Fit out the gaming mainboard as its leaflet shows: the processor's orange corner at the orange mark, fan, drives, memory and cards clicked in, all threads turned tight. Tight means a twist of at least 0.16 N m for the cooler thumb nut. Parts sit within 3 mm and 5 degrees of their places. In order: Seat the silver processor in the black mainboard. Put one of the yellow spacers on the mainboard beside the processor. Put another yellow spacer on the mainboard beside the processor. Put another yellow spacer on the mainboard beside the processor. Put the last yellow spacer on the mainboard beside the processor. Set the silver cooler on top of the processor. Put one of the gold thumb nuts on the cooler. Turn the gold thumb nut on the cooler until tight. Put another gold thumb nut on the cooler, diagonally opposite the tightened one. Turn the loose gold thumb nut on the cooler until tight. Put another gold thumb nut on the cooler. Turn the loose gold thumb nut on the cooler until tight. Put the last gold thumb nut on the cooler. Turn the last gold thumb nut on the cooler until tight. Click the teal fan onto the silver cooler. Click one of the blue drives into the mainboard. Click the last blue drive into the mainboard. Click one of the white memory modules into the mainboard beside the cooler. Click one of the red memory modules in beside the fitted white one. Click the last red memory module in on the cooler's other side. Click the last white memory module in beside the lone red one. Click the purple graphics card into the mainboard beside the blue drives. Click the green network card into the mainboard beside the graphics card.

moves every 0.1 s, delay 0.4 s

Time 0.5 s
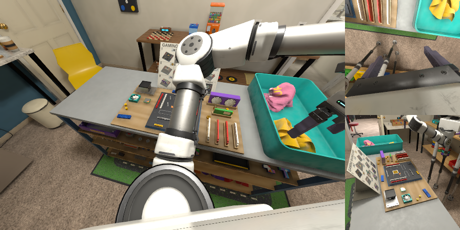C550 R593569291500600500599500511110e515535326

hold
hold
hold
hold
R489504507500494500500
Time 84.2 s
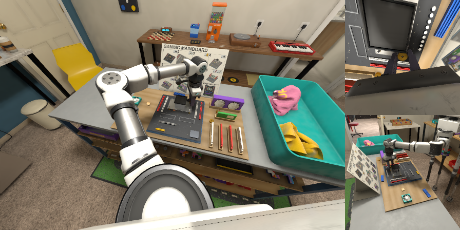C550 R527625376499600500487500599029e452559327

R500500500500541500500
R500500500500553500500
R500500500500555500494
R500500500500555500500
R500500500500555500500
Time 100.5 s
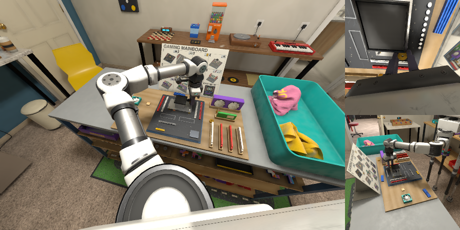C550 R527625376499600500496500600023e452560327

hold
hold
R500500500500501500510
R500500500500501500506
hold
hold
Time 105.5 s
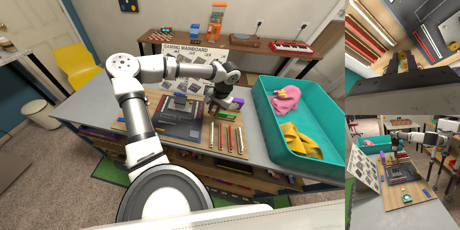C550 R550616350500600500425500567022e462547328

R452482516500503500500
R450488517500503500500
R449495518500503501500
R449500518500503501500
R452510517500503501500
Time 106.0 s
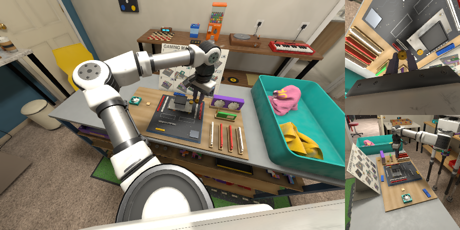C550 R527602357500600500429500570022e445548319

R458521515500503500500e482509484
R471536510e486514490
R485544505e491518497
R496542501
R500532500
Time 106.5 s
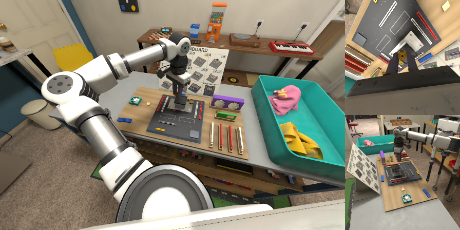C550 R502600366500600500432500574022e433550309

R500517500
R501506500
hold
R500500500
hold
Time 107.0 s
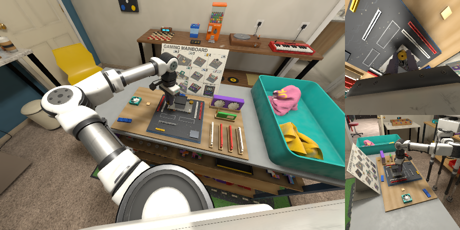C550 R494619369500600500434500575022e428558307

hold
R500502500499500500500
R500504501
R500506501
R500506500
R500506500
R500505500
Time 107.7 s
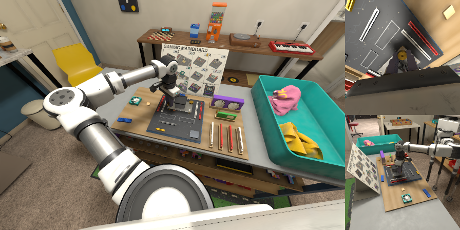C550 R494621369500600500434500575022e428559308

R500505500
R500505500
hold
hold
R500500500
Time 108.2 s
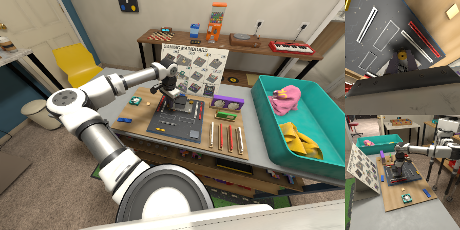C550 R494624369500600499434500575022e428561308

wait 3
R500501500500521500505
R499501500500543500500
R499501500500555500500
R499501500500555500500
R499501500500555500500
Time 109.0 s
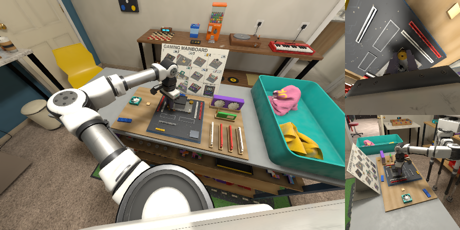C550 R494624369500600499434500575022e428561308

R499501501500555500500
R499501501500555499500
R499501501500552499510
R499501501500534500506
R500500500500511500500
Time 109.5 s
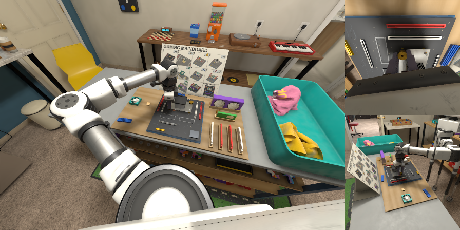C550 R494624369500600500503500600022e428564309

R501500500500481500500
R500500500500459500500
R500500500500447500500
R500500500500445500500
R500500500500445500500
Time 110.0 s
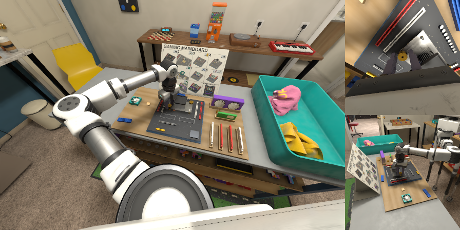C550 R494625369500600500572500569033e428566308

R500500500500445500500e501496500
R500500500500445501500
R500500500500448500490
R500500500500466500500
R500500500500489500500
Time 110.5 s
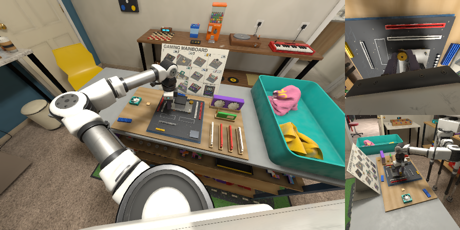C550 R494625369500600500506500600029e428563308

R501500500500519500500
R500500500500541500500
R500500500500553500500
R500500500500555500500
R500500501500555499493
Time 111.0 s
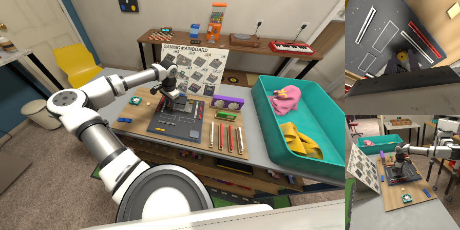C550 R494625369500600500434500575029e428561308

R500500501500555499504
R500500501500555499500
R500500501500552500510
R500500501500534500505
R500500500500511500500
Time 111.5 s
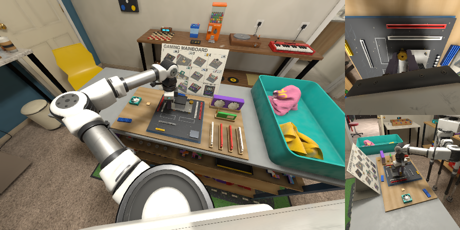C550 R494625369500600499512501599024e428564308

R500500500500481500500
R500500500500459500500
R500500500500447500500
R500500500500445500500e500495499
R500500499500445500500
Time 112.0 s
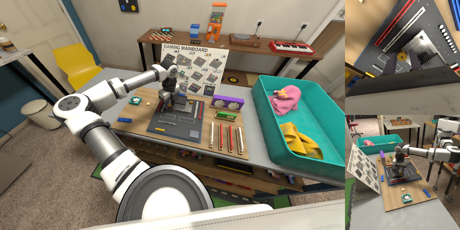C550 R494625369500600499572501570034e428566309

R500500500500445500500
R500500500500445501500
R500500500500448501489e501495500
R500500500500466500500
R500500500500490500500
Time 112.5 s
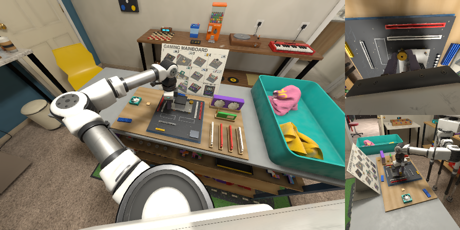C550 R494625369500600499496501600029e428564308

R500500500500519500500
R500500500500541500500
R500500500500553499500
R499500500500555499500
R499500500500555499500
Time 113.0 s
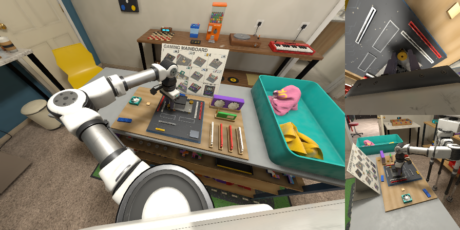C550 R494625369500600499435501576025e428561308

R499500501500555500500
R500500501500555500500
R500500501500552500510
R499500501500534500506
R499500501500510500500
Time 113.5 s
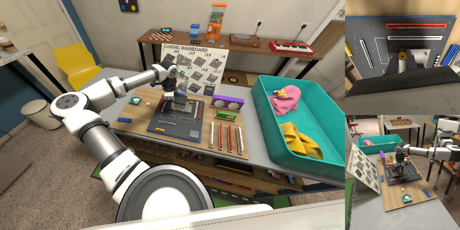C550 R494625369500600499503501600023e428565308

R499500501500481500500
R500500500500459500500
R501500500500447500500
R500500500500445500500
R500500500500445500500e501495500
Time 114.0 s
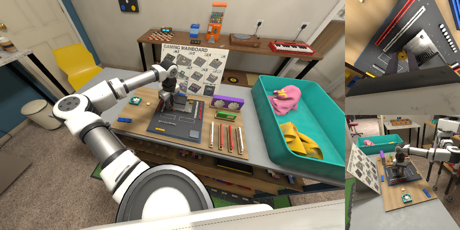C550 R494625369500600500571501570029e427566309

R500500500500445500500
R501500500500445500500
R500500500500448500490
R500500500500466500500
hold
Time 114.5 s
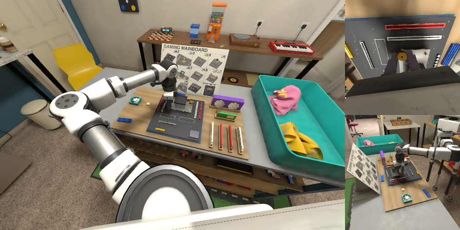C550 R494625369500600499496500600029e428564308

R500500500500498500500
hold
hold
hold
R500500500500500501495
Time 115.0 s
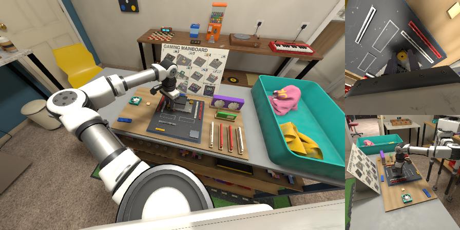C550 R494625369500600500434501575025e428561308

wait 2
R500500500500522500500
R500500500500543500500
R500500500500554500500
R500500500500555499500
R499500500500555499500
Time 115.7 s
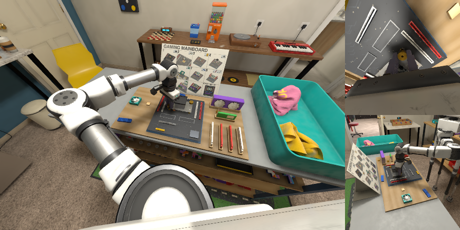C550 R494625369500600499434500575023e428561308

R499499501500555499500
R499499501500555500500
R500499501500552500510
R500499501500534500506
R500499501500510500500
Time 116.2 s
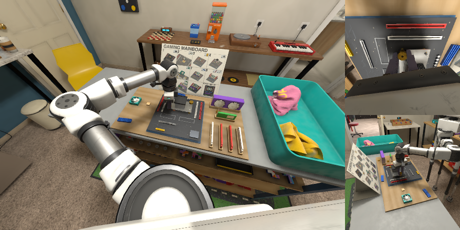C550 R494625369500600500513500599023e428564308

R500500500500481500500
R500500500500459500500e500499500
R500500500500447500500
R500500500500445500500
R500501500500445501500
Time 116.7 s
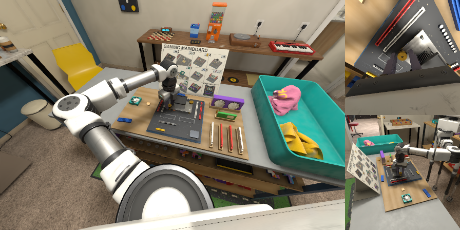C550 R494625369500600499572501570033e428566309

R500500500500445501500
R500500500500445500500
R500500500500448500490
R500500500500466500500
R500500500500490500500
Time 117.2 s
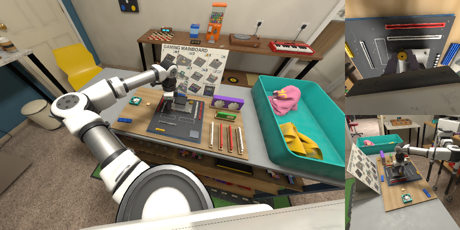C550 R494625369500600500506501600029e428564308

R500500500500519500500
R500500500500541500500
R500500500500553500500
R499500500500555499500
R499500500500555499494
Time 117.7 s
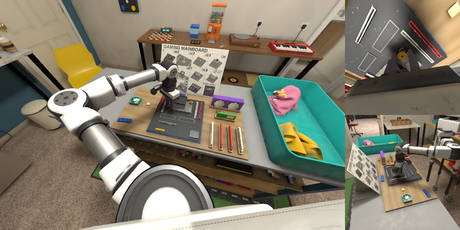C550 R494625369500600499434500576029e428561308

R499500501500555499500
R500500501500555500500
R500500501501551500510
R500500500501534500506
R500500500500511500500
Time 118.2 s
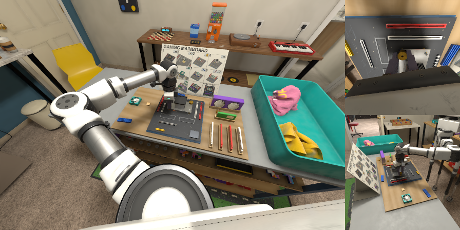C550 R494625369500600499513501599023e428564308

R500500500500481500500
R500500500500459500500e500500500
R500500500500447501500
R500500500500445501500
R500500500500445500500
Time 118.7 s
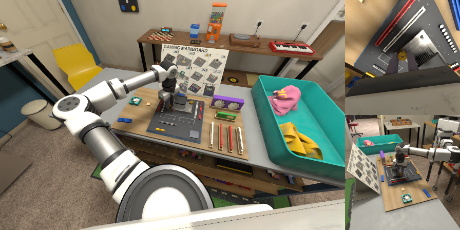C550 R494625369500600500572500569023e427567308

R500500500500445500500
R500500500500445500500
R500500500500448500489
R500500500500466500500
R500500500500490500500
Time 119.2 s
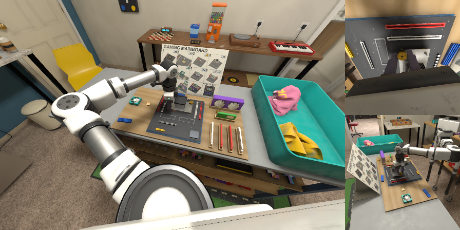C550 R494625369499600500506500600029e428565308

R500500500500519500500
R500500500500541500500
R500500500500553500500
R500500500500555500500
R500500501500555499500
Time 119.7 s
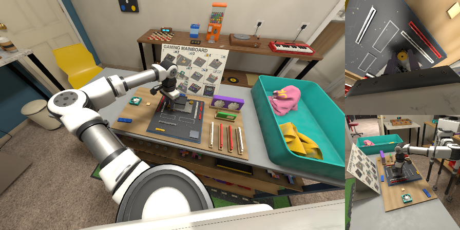C550 R494625369500600499435501576024e428562308

R500500501500555499500
R500500501500555499500
R500500501500552500510
R500500501500534500505
R500500501501510500500
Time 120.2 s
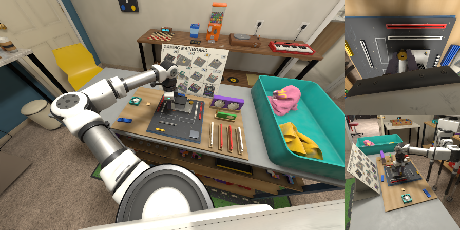C550 R494625369499600499503501600023e428565308

R500500500501481500500
R500500500500459500500
R500500500500447500500e501496500
R500500500500445500500
R500500499500445500500
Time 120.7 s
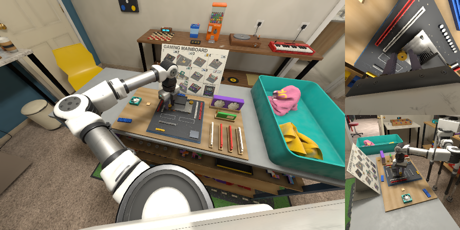C550 R494625369500600499572501570032e428567309

R500500500500445500500
R500500500500445500500
R500500500500448500490e501496500
R500500500500466500500
R500500500
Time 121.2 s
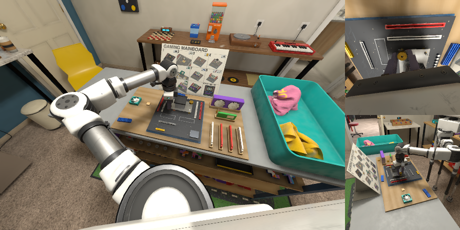C550 R494625369500600500496500600028e428564308

R500500500500498500500
hold
R500500500500500500494
hold
hold
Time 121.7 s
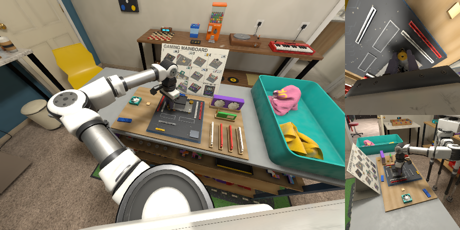C550 R494625369500600500434500575024e428562308

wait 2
R500500500500522500500
R500500500500543500500
R500500500500554500500
R500500500500555500500
R500500501500555500500
R500499501500555500500
R500499501500555500500
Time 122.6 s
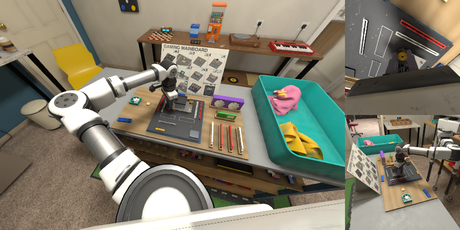C550 R494625369500600500466500594024e428563308

R500499501500552500510
R500499501500534500505
R500499501500511500500
R500499501500481500500
R500499501500458500500
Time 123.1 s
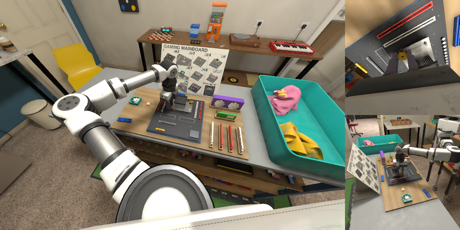C550 R494625369500600500557501582024e428566309

R500500500500447500500
R500500500500445500500
R500501500500445500500e499498499
R500500500500444500500
R500500500500445500500
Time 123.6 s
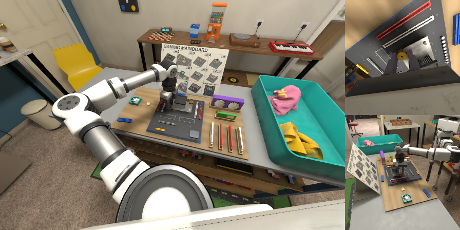C550 R494624369500600500543501590029e428566309

R500500500500448500490
R500500500500466500500
R500500500500489500500
R500500500500519500500
R500500500500541500500
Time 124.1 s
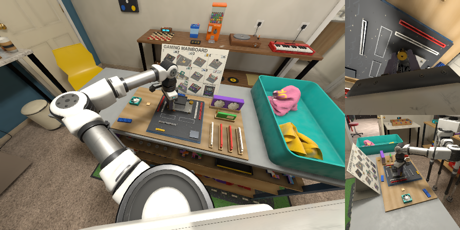C550 R494625369500600499459501591029e428564308

R499500500500553500500
R499500500500555500500
R499500500500555500494
R499500501500555500500
R499500501500556500500
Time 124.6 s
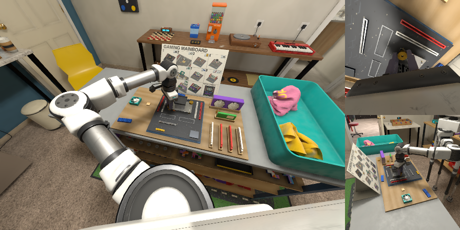C550 R494625369500600499465501594024e428563308

R499500501500552499510
R499500501500534500505
R499500501500510500500
R499500501501481500500
R500500500500459500500
